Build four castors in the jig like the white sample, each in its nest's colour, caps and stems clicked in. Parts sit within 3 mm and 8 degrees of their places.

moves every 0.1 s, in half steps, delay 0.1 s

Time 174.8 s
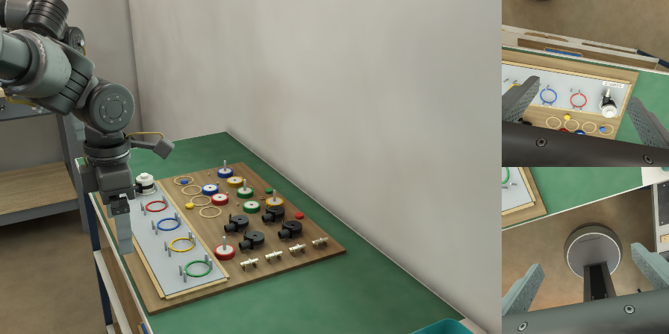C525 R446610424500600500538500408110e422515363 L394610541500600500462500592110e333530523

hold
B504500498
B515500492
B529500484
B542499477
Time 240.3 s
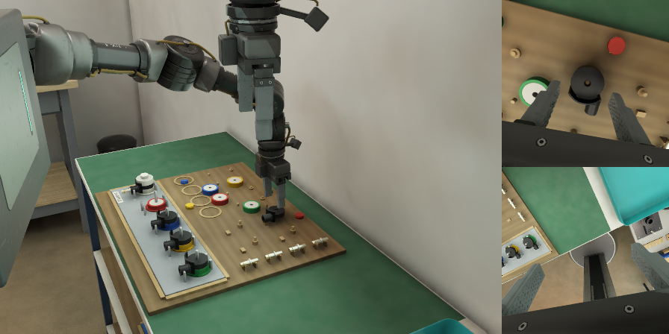C525 R501561417500600500520500402110e465467363 L517665548506600503544500410062e460567533

L499500503
hold
L500502500
L501508497
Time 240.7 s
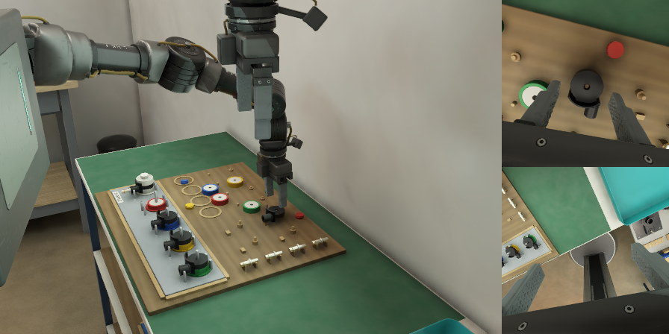C525 R501561417500600500520500402110e465467363 L517665549506600503544500410062e460567532

L500518496502498499500
L498530496
L499538498
L499538498
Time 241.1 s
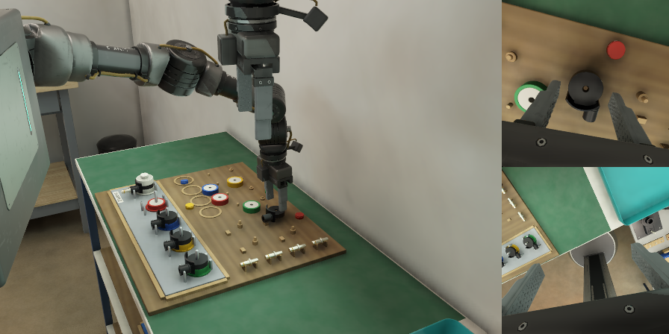C525 R501561417500600500520500402110e465467363 L517668548506600504544501410062e461569531

L500528500
L499514498
L500504500
hold
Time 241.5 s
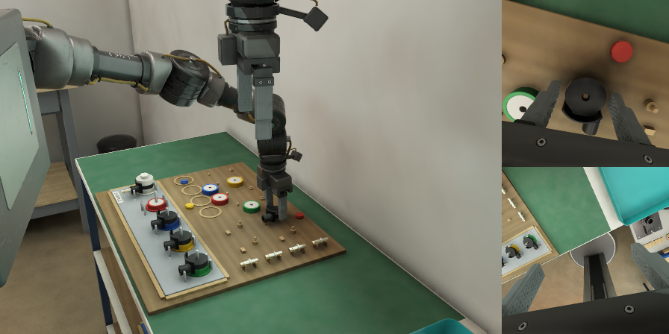C525 R501561417500600500520500402110e465467363 L517674548506600504544501410062e462574527

L500500500499500498472
hold
L500500500500500500500
hold
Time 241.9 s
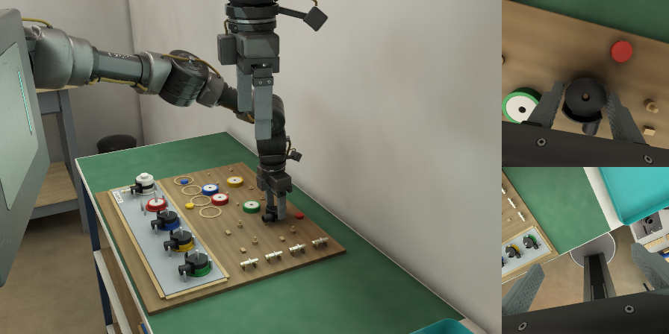C525 R501561417500600500520500402110e465467363 L517674548507600503544500410047e461574528

hold
hold
L500484500
L494470501
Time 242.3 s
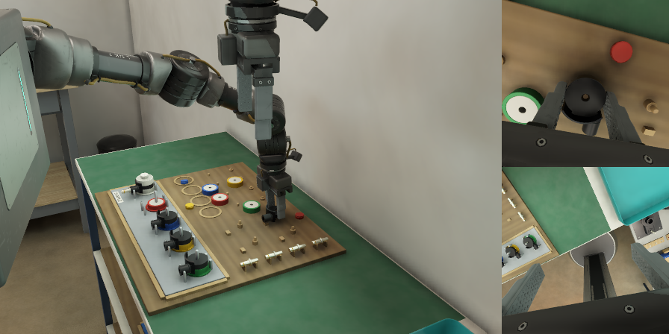C525 R501561417500600500520500402110e465467363 L517674548507600504544500410047e462574528

L465460506
L431462510e429454587
L405466516
L392474516
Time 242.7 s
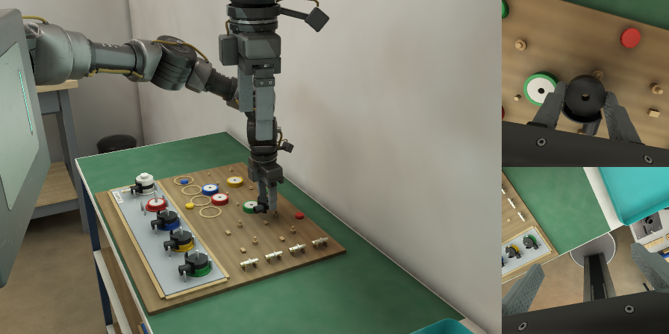C525 R501561417500600500520500402110e465467363 L509667549507600504544501410047e454567538

L387480516
L389482515
L389482515
L390482517
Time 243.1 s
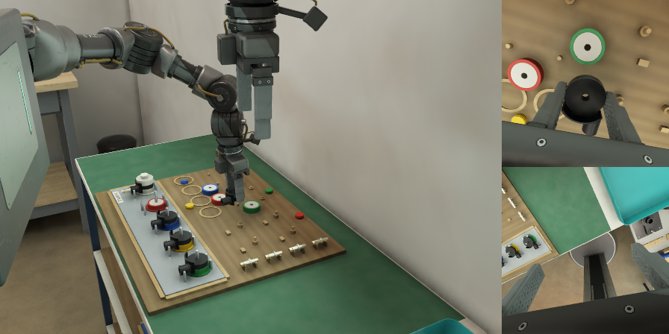C525 R501561417500600500520500402110e465467363 L487663553507600504544500410047e433561553

L388482518
L388484518
L387482516
L389482515
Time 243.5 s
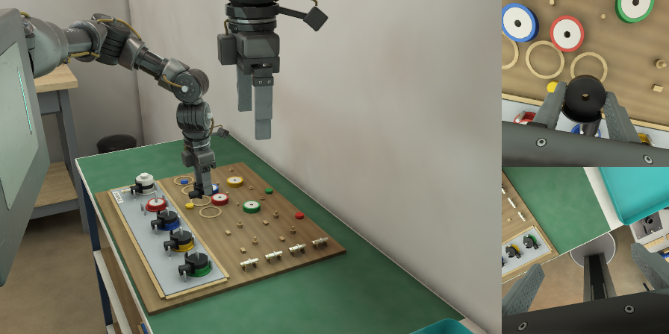C525 R501561417500600500520500402110e465467363 L465659556507600504544500410047e412557561

L390482517498502501500
L390484517
L394492517
L406504513
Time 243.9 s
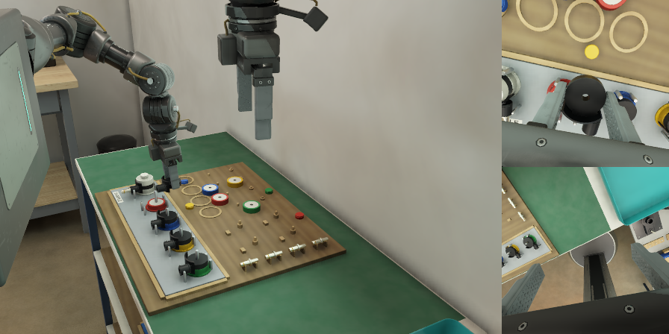C525 R501561417500600500520500402110e465467363 L443656560507600503544500410047e391553564

L440518510
L473528504
L496522502
hold
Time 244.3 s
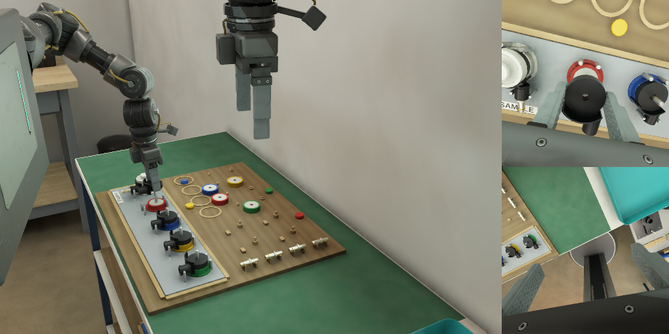C525 R501561417500600500520500402110e465467363 L433660561507600503544500410047e380551563

hold
hold
hold
hold
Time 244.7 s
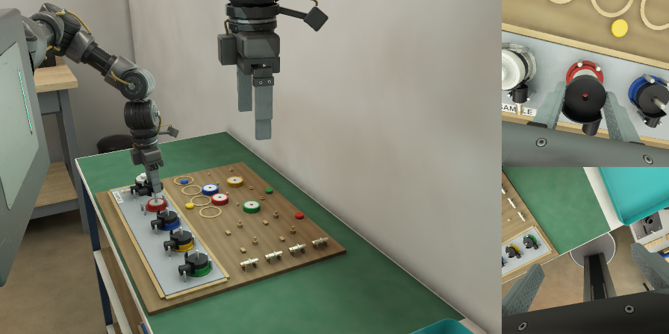C525 R501561417500600500520500402110e465467363 L433660561507600503544500410047e381551563

L502508499
L502520499502500499500
L501534497
L499542498
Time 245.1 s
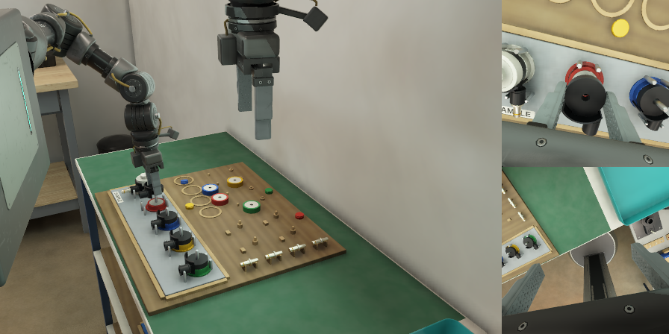C525 R501561417500600500520500402110e465467363 L433663561507600504544500410047e382552563

L500542500
L500536500
L500520500
L500506500
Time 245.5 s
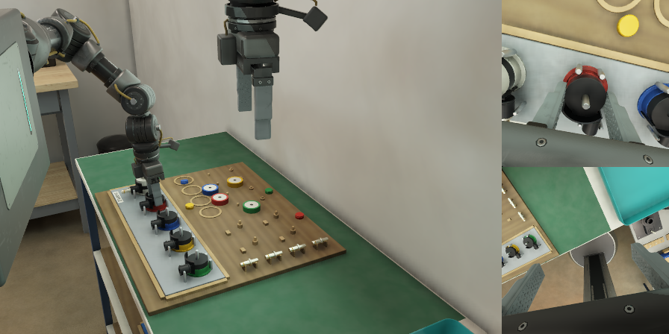C525 R501561417500600500520500402110e465467363 L433670561507600504544500410047e386555564

hold
L499502498
hold
L500502500500500500511
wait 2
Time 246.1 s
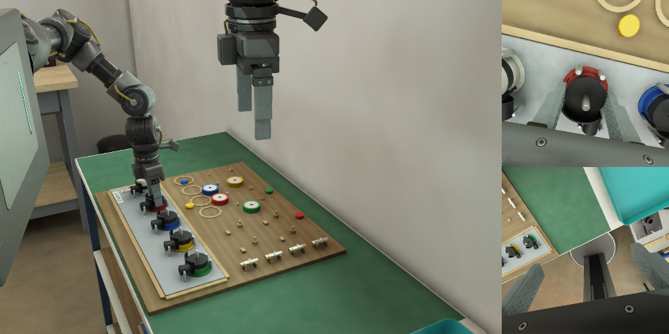C525 R501561417500600500520500402110e465467363 L433671561507600504544500410047e386555564

hold
hold
hold
L501490497
L499476498
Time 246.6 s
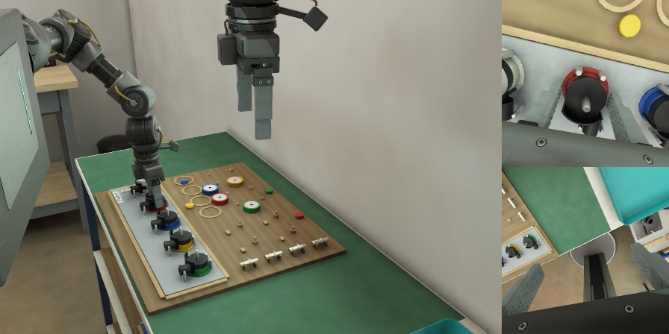C525 R501561417500600500520500402110e465467363 L433671561507600504544500410058e386555564

L513464509498500501500
L536462527
L563474545497500504500e548502503
L580494558498500505500e580512500
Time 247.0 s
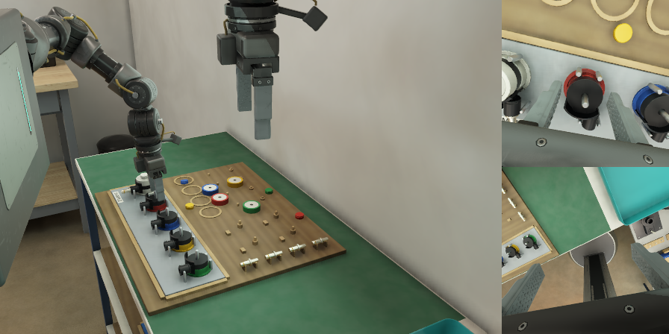C525 R501561417500600500520500402110e465467363 L436665563507600503544500410058e386554564

L593510565498500505500e603518496
L593518565498500505500e613524489
L590516564498500505500
L588514564498500505500
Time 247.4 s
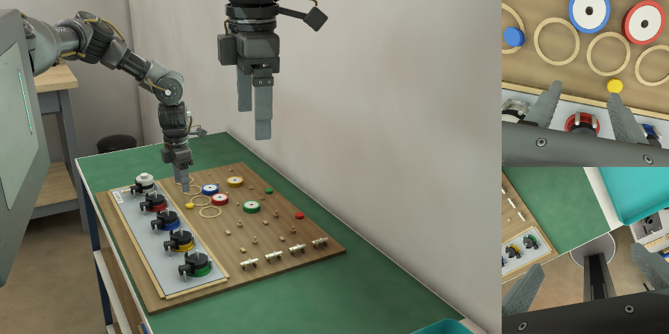C525 R501561417500600500520500402110e465467363 L453666575503600501544499410058e404557563

L574514555
L553510539502500504500
L531506522
L514502511
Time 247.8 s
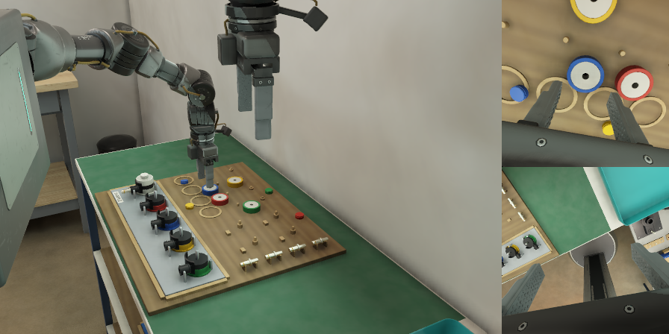C525 R501561417500600500520500402110e465467363 L467669586500600500544499410058e425563557

L502500504
hold
hold
L498516501
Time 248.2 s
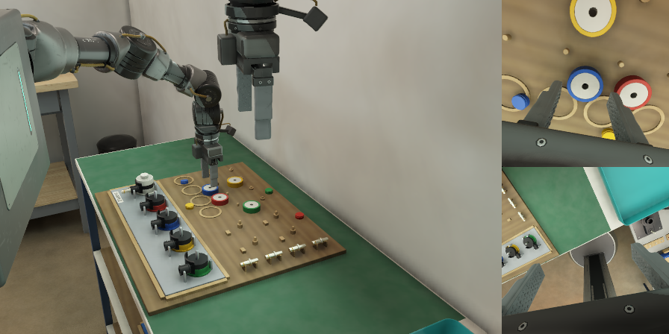C525 R501561417500600500520500402110e465467363 L469669587500600500544500410058e428564555

L498530501498500501500
L498540501
L500536500
L500526500
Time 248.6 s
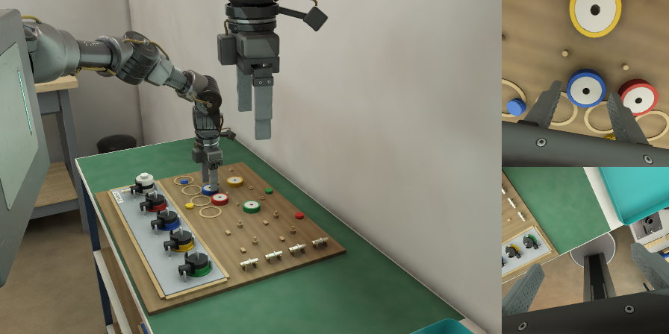C525 R501561417500600500520500402110e465467363 L469673587500600499544500410058e430568553

L499510498
hold
L500498500500500500478
hold
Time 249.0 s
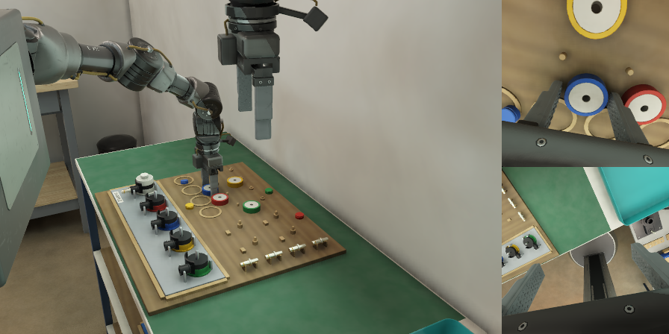C525 R501561417500600500520500402110e465467363 L469677587500600499544500410058e432571552

L500500500
hold
hold
hold
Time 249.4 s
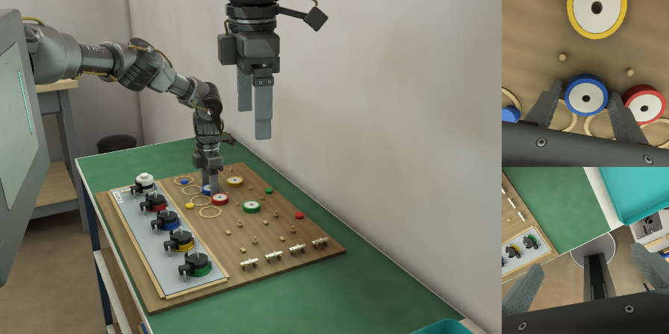C525 R501561417500600500520500402110e465467363 L469677587499600499544500410058e432571552

hold
hold
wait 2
L500484500
L498466496
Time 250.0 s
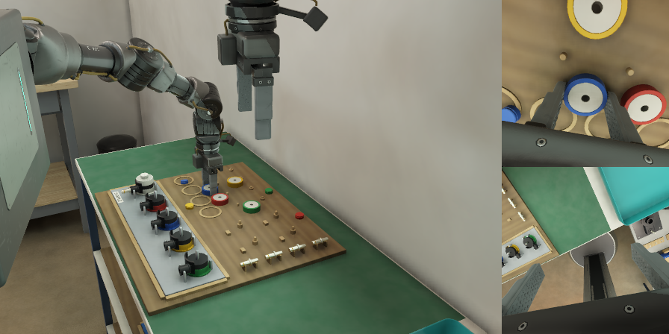C525 R501561417500600500520500402110e465467363 L469677587499600499544500410048e432571552

L494440487
L485426470
L472432445
L460452419
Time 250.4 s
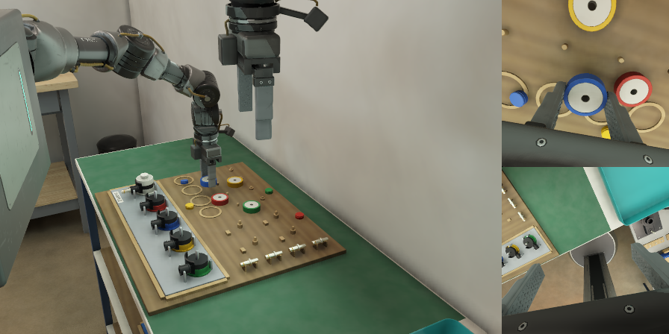C525 R501561417500600500520500402110e465467363 L468667585500600500544500410048e425562557

L454470402
L452478399
L454482398
L452482399
